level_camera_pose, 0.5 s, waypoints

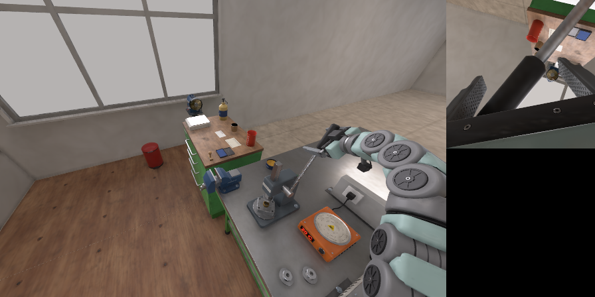R 397 350 515, -5 49 87, -76 54 -35, 110. Base. Camera 875, 0 61 79, 100 0 0
R599588379495549587424554465110 B500500500

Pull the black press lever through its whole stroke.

R585583373496529596444579474110
